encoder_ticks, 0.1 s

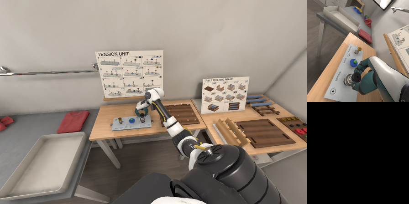R joints 25 25 92 52 -90 -43, 520 -294 890, 0 0 -100, 63 77 0, 26, tips 15 25 125, 24 65 126, 7 67 126, -10 40 66, -21 39 59. Torso joints 375. Base. Head -37 41. Camera 70 -54 1483, 59 -45 -67, -60 -80 1
2336,2327,3099,2640,1024,1555,26,15,25,125,24,65,126,7,67,126,-10,40,66,-21,39,59,375,0,0,2048,1630,2517

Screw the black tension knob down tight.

2270,2294,3189,2474,1100,1804,10,16,37,122,23,60,124,6,59,123,-10,40,63,-21,39,56,375,0,0,2048,1630,2517
